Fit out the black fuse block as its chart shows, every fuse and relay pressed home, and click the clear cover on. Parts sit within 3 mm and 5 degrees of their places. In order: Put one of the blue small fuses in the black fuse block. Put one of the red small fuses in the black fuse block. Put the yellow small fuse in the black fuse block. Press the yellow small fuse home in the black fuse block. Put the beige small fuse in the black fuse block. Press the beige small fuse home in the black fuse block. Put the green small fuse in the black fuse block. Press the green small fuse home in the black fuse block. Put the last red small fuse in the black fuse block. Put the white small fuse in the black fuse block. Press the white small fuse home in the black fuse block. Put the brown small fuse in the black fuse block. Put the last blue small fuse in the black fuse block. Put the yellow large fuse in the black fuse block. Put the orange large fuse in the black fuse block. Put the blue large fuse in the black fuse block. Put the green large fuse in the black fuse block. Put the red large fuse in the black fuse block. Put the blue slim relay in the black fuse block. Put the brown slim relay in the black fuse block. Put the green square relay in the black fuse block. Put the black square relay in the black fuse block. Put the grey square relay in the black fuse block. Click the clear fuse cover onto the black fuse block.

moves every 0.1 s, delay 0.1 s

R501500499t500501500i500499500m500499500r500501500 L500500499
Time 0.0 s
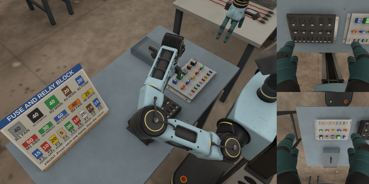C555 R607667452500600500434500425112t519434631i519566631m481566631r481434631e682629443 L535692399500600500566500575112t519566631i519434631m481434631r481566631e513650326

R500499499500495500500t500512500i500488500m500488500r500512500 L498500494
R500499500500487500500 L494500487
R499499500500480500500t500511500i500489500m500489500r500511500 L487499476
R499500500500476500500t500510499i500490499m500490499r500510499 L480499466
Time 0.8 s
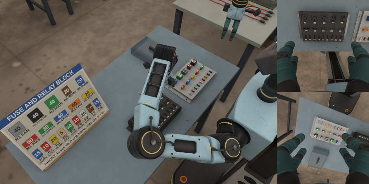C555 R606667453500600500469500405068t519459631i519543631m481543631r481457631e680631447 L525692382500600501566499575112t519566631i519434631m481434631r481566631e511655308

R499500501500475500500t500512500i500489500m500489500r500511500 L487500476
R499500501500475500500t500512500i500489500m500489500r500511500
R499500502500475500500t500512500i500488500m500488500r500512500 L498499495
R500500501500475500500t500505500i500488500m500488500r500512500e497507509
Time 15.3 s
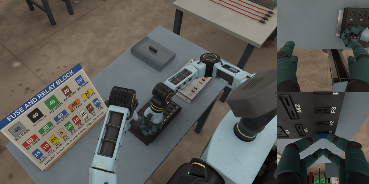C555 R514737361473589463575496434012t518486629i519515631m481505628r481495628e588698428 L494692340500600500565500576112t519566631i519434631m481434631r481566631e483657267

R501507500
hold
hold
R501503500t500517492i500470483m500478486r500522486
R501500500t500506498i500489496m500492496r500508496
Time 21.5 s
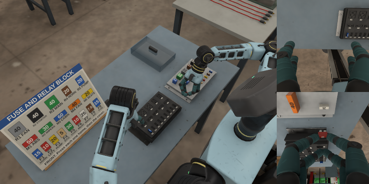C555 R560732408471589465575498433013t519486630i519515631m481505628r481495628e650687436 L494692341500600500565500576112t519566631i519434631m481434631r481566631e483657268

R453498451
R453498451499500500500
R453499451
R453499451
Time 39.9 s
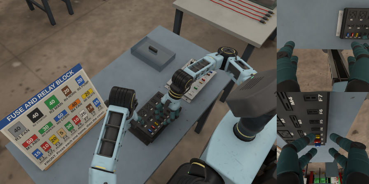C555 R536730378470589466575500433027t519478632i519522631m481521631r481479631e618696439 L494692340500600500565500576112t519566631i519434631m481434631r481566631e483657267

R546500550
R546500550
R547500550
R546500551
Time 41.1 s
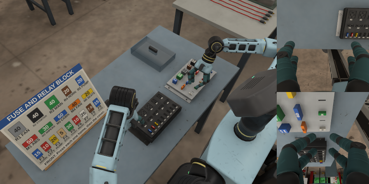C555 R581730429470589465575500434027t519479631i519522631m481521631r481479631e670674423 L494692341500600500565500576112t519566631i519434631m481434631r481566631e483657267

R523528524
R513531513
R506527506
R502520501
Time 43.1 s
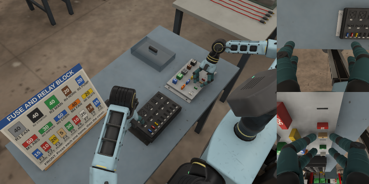C555 R588744438470589466575500434022t519481631i519520631m481519631r481481631e670675423 L494692341500600500565500576112t519566631i519434631m481434631r481566631e483657268

Rt500504499i500492498m500492498r500508498
Rt500508496i500485493m500487494r500513494
Rt500513493i500477489m500480490r500521490
Rt500510495i500483492m500487494r500513494
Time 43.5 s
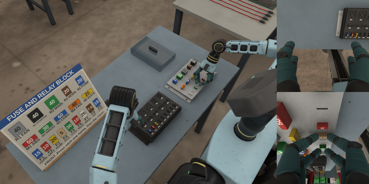C555 R588744438469589465575500434014t519485630i519515630m481506627r481494627e671675423 L494692341500600500565500576112t519566631i519434631m481434631r481566631e483657268

Rt500505498i500491497m500499500r500501500
R500499499t500504499
R500498499
R500493499m500499499r500501499
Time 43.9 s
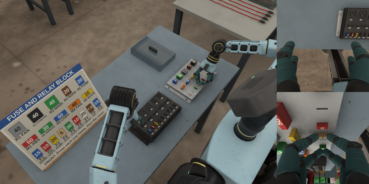C555 R588744438469589465575500434014t519484630i519515631m481507628r481493628e671675423 L494692341500600500565500576112t519566631i519434631m481434631r481566631e483657268

R499487498
R496480494
R490476488
R477475475500500499500
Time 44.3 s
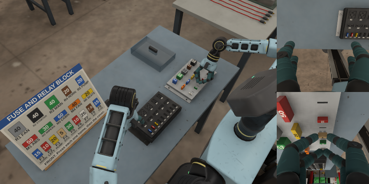C555 R587739437469589465575500434015t519484630i519515630m481507628r481493628e671674422 L494692341500600500565500576112t519566631i519434631m481434631r481566631e483657268

R464477463
R455482454499500499500
R451488450t500507498i500489496m500496499r500504499
R450493448t500509497i500487495m500494498r500506498
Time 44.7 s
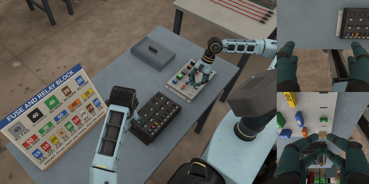C555 R574732423471589465575498434014t519484630i519515630m481507628r481493628e665678428 L494692341500600500565500576112t519566631i519434631m481434631r481566631e483657268

R450496447499500500500t500511496i500484493m500492496r500508496
R449497446t500512495i500482492m500490495r500510495e446528526
R449498446499500500500t500513494i500480490m500488493r500512493
R449499447t500513494i500478489m500488493r500512493
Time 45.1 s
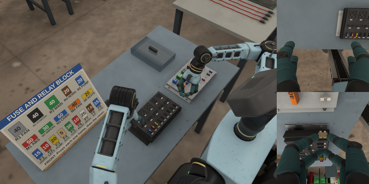C555 R557731406472589464575497434013t519485630i519515630m481506627r481494627e648688436 L494692341500600500565500576112t519566631i519434631m481434631r481566631e483657268

R449500447
R449500447500500500500i500478490m500488494
R450499447
R455500452499500500500
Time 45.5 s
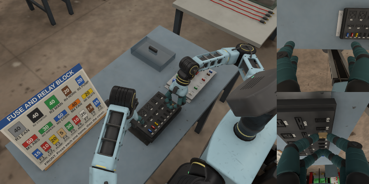C555 R542732390473589464575496434013t519485630i519515630m481506627r481495627e630694439 L494692341500600500565500576112t519566631i519434631m481434631r481566631e483657268

R461500459
R470500468
R478501476
R486503485500501500500
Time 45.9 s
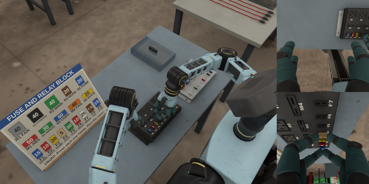C555 R529732376473589463575495434013t519485630i519515630m481506627r481495627e607699436 L493692340500600500565500576112t519566631i519434631m481434631r481566631e483657267

R492505491
Rt500508498i500485494m500495498r500505498
Rt500504499i500491497m500501500r500499500
R501501500500500501500
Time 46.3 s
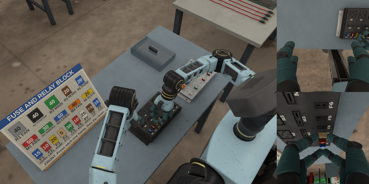C555 R526733374473589463575495434014t519485630i519515630m481506627r481494627e604699435 L494692340500600500565500576112t519566631i519434631m481434631r481566631e483657267

R501500500
Rm500499500r500501500
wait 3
R502499500
hold
hold
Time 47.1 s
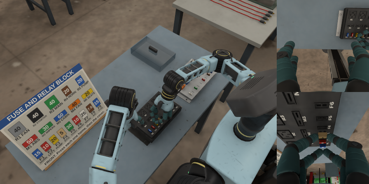C555 R526733374473589463575496434014t519484630i519515631m481507628r481493628e604699435 L494692340500600500565500576112t519566631i519434631m481434631r481566631e483657267

R501500500
R501500500
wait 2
R501502500t500508497i500486494m500494497r500506497
R501504500t500510496i500484493m500492496r500508496
R501506500t500511496i500482493m500490496r500510496
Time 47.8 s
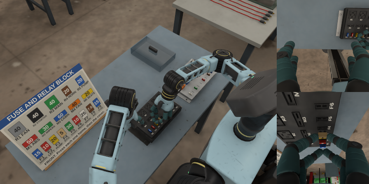C555 R526733374473589463575496434014t519485630i519515630m481507628r481494628e604699435 L494692340500600500565500576112t519566631i519434631m481434631r481566631e483657267

R501506500t500511496m500491496r500509496
R501506500
R501505500
R501504500
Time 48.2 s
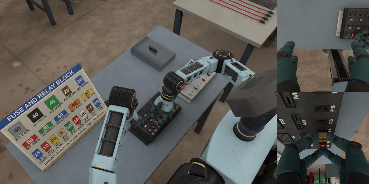C555 R526735374473589463575496434013t519485630i519515631m481506628r481494628e605700435 L494692340500600500565500576112t519566631i519434631m481434631r481566631e483657267

R501504500t500512496i500481491m500490495r500510495
R501505500t500515494i500477488m500486492r500514492
R501506500t500517493i500473486m500483490r500517490
R501507500t500519491i500470483m500480487r500520487
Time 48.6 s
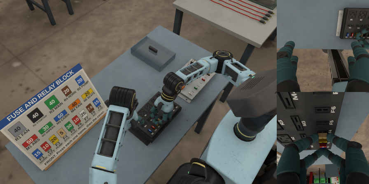C555 R526736374473589463575496434013t518485630i519514630m481505627r481495627e605701435 L494692340500600500565500576112t519566631i519434631m481434631r481566631e483657267

R501508500500500499500t500522489i500468481m500477485r500523485
Rt500524488i500465478m500474483r500526482
R501507500
Ri500464477
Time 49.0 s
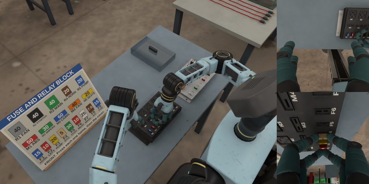C555 R526737374473589464575495434012t518486629i519514630m481505627r481495627e604701435 L494692340500600500565500576112t519566631i519434631m481434631r481566631e483657267

Rm500475482
hold
hold
R501502499501500502500t500512495i500480491m500486492r500514492
R502498499503500504500t501500500i500499500m500500501r500500501e502496502
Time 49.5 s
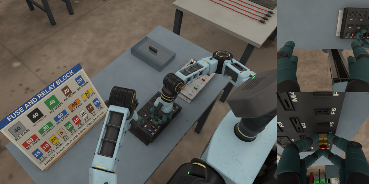C555 R526737374473589464575496434012t518486629i519514630m481505627r481495627e604701435 L494692340500600500565500576112t519566631i519434631m481434631r481566631e483657268

Rt500498500i500502500m500502500r500498500
R502497499t500496500i500504500m500504500r500496500
R501494499t500496500m500504499r500496499
R501490499i500503500
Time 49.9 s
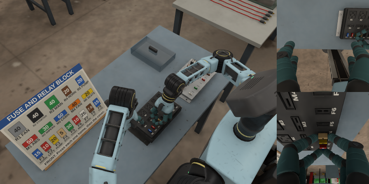C555 R526737374470589466575500434019t518483630i519518631m481508628r481492628e605700436 L493692341500600500565500576112t519566631i519434631m481434631r481566631e483657268

R503487498t500499500m500507501r500493501
R505486496t500499501i500502500m500509502r500492502
R510490492t500499501m500509503r500491503
R513495489t500498501m500507502
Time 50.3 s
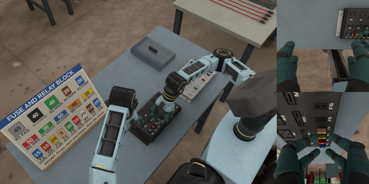C555 R527733373470589466575500433023t518480630i519520631m481515629r481485629e605699436 L494692340500600500565500576112t519566631i519434631m481434631r481566631e483657267

R512502491m500505502r500495502
R508507494
R504510498
R501511499i500501500
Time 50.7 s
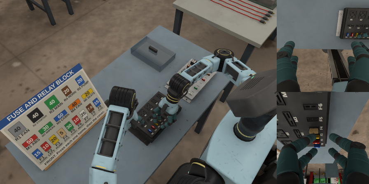C555 R530733371470589466575500434025t518479631i519521631m481521631r481479631e606699436 L494692340500600500565500576112t519566631i519434631m481434631r481566631e483657267

R501510499
Rt501499501
hold
R501506500t502498502
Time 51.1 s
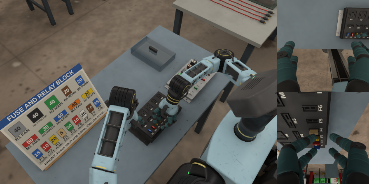C555 R530734371469589467575501434025t517480630i519522631m481521631r481479631e606699436 L494692340500600500565500576112t519566631i519434631m481434631r481566631e483657267

hold
hold
Rt502497502
R501504499
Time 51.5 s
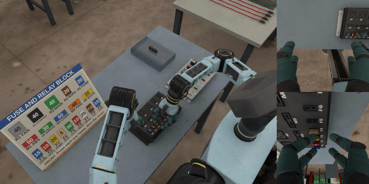C555 R530734371469589467575501434025t518480630i519522631m481521631r481479631e606699436 L494692340500600500565500576112t519566631i519434631m481434631r481566631e483657268

R501499499t502497502
R503492501t502497502
R505484504t502497501
R514481514
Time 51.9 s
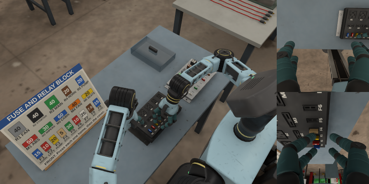C555 R531732371470589466575500434028t520477632i519522631m481521631r481479631e606698436 L493692341500600500565500576112t519566631i519434631m481434631r481566631e483657268

R527485528t499501499
R538492542
R545497549
R548500552
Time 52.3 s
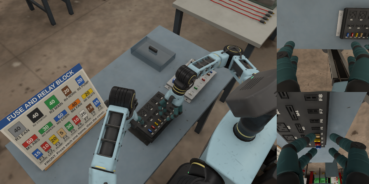C555 R541728383470589466575500433027t519478631i519522631m481521631r481479631e622695440 L494692340500600500565500576112t519566631i519434631m481434631r481566631e483657267

R548500553
R548500552
R548500552
R548500552
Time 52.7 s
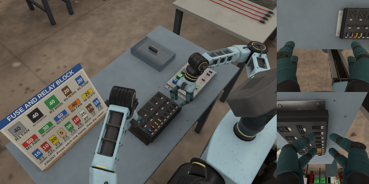C555 R554728399469589466575500433027t519478631i519522631m481521631r481479631e641690438 L494692341500600500565500576112t519566631i519434631m481434631r481566631e483657267

R548500553
R547503552
R546509552
R541518545
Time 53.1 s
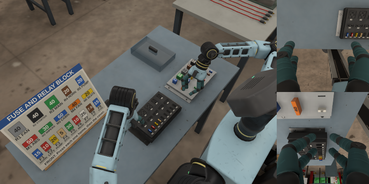C555 R571730418470589466575500434027t519478631i519522631m481521631r481479631e664679428 L494692341500600500565500576112t519566631i519434631m481434631r481566631e483657267

R532527534
R521530522
R511529511
R505524504
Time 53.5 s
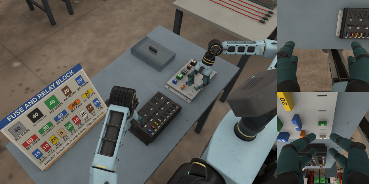C555 R579738428470589465575500434027t519478631i519522631m481521631r481479631e668676425 L494692341500600500565500576112t519566631i519434631m481434631r481566631e483657268

R502518501
R501512499
hold
hold
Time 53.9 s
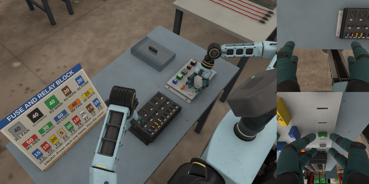C555 R580744428470589466575500434027t519478631i519522631m481521631r481479631e668677426 L494692341500600500565500576112t519566631i519434631m481434631r481566631e483657268

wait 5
R500499498
hold
hold
hold
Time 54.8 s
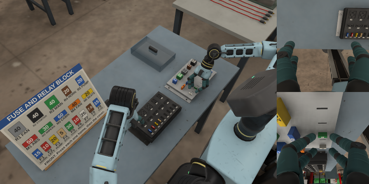C555 R579744428470589466575500434027t519478631i519522631m481521631r481479631e667677426 L494692341500600500565500576112t519566631i519434631m481434631r481566631e483657268

R500500499t500507500i500495500m500494500r500506500
R500500500499500501500t500504499i500498499m500498499r500503499
Rt500507498i500490498m500490497r500511497
R501500499t500505500i500496500m500495500r500505500
Ri500492501m500497501
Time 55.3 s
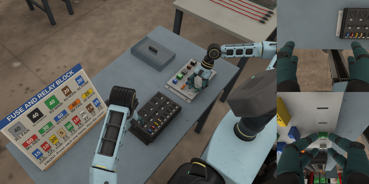C555 R579744428470589465575500434018t519483631i519518630m481517630r481483630e667677426 L494692341500600500565500576112t519566631i519434631m481434631r481566631e483657268

Rt500498501i500503501m500498502r500502502
Rm500497501r500503501
Rt500508497i500491496m500492497r500508497
Rt500515495i500480492m500484492r500516492
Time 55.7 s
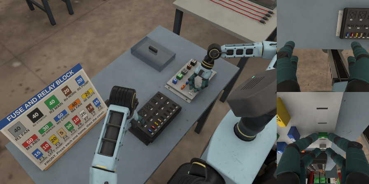C555 R580744428469589465575500434019t519483631i519518631m481512631r481488631e668677426 L494692341500600500565500576112t519566631i519434631m481434631r481566631e483657268

R500498499t500519492i500474488m500479488r500521488
R500494499t500514494i500479491m500487493r500513493
R500488498t500509497i500486495m500495498r500505498
R497481495t500507498i500488496m500498499r500502499
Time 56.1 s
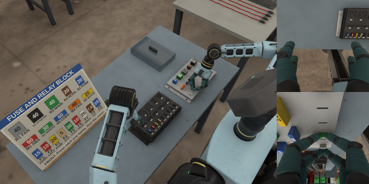C555 R579743428469589465575500434013t519487631i519516631m481506628r481495628e668676425 L494692341500600500565500576112t519566631i519434631m481434631r481566631e483657268

R491476490
R480475479500500499500
R468477468
R459482459499500499500
